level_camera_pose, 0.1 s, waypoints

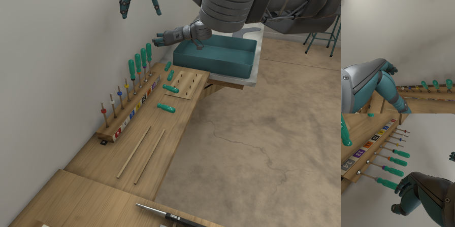R -55 448 1070, -68 31 67, -71 -2 -71, 30, tips 15 24 125, 24 70 125, 6 70 125, -10 41 66. L -98 245 824, 0 100 0, 99 0 14, 96, tips 15 12 123, 21 -106 124, 4 -106 125, -13 -107 122. Base. Camera 667, 0 65 76, 100 0 0
R486612518432531567429498429030t500500500i500500500m500500500r500500500 L475561456500600500599500514096t500500500i500500500m500500500r500500500 B500500500

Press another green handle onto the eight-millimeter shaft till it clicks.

R491623530465567565411498454031r500499500
